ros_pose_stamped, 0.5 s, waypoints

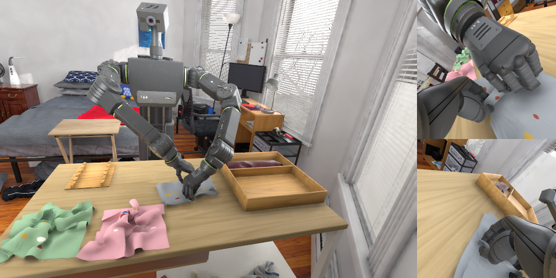R 506 99 13, 0 0 -100, -11 99 0, 4, tips 13 32 103, 18 48 105, 4 49 105, -11 45 103, -23 46 92. L 595 111 14, 0 0 -100, -10 99 0, 0, tips 14 -35 103, 18 -48 105, 4 -47 105, -10 -42 102, -23 -43 92. Base. Camera 1227 -29 499, -89 26 -37, 25 96 8
right_pose: {position: {x: 0.5061, y: 0.0989, z: 0.0134}, orientation: {x: -0.054, y: 0.999, z: -0.001, w: 0.001}}
right_gripper: {position: 0.0042}
right_thumb: {thumb_x: 0.0126, thumb_y: 0.0321, thumb_z: 0.1027}
right_index: {index_x: 0.0175, index_y: 0.0485, index_z: 0.1046}
right_middle: {middle_x: 0.0035, middle_y: 0.0492, middle_z: 0.1045}
right_ring: {ring_x: -0.0109, ring_y: 0.0451, ring_z: 0.1026}
right_little: {little_x: -0.0234, little_y: 0.0459, little_z: 0.0922}
left_pose: {position: {x: 0.5950, y: 0.1109, z: 0.0137}, orientation: {x: -0.051, y: 0.999, z: 0.002, w: 0.001}}
left_gripper: {position: 0.0000}
left_thumb: {thumb_x: 0.0144, thumb_y: -0.0354, thumb_z: 0.1029}
left_index: {index_x: 0.0181, index_y: -0.0483, index_z: 0.1055}
left_middle: {middle_x: 0.0044, middle_y: -0.0473, middle_z: 0.1053}
left_ring: {ring_x: -0.0104, ring_y: -0.0423, ring_z: 0.1024}
left_little: {little_x: -0.0234, little_y: -0.0428, little_z: 0.0917}
base: {forward: 0.0000, left: 0.0000, turn_left: 0.000}

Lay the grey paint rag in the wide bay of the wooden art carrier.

right_pose: {position: {x: 0.5063, y: 0.0980, z: 0.0105}, orientation: {x: -0.054, y: 0.999, z: -0.001, w: 0.001}}
right_gripper: {position: 0.0098}
right_thumb: {thumb_x: 0.0132, thumb_y: 0.0271, thumb_z: 0.1042}
right_index: {index_x: 0.0177, index_y: 0.0497, index_z: 0.1047}
right_middle: {middle_x: 0.0036, middle_y: 0.0492, middle_z: 0.1046}
right_ring: {ring_x: -0.0105, ring_y: 0.0438, ring_z: 0.1017}
right_little: {little_x: -0.0234, little_y: 0.0463, little_z: 0.0922}
left_pose: {position: {x: 0.5955, y: 0.1108, z: 0.0286}, orientation: {x: -0.051, y: 0.999, z: 0.003, w: 0.001}}
left_thumb: {thumb_x: 0.0191, thumb_y: -0.0707, thumb_z: 0.0799}
left_index: {index_x: 0.0161, index_y: -0.0243, index_z: 0.0934}
left_middle: {middle_x: 0.0040, middle_y: -0.0349, middle_z: 0.0992}
left_ring: {ring_x: -0.0104, ring_y: -0.0403, ring_z: 0.1024}
left_little: {little_x: -0.0234, little_y: -0.0414, little_z: 0.0917}
base: {forward: 0.0000, left: -0.0002, turn_left: 0.000}
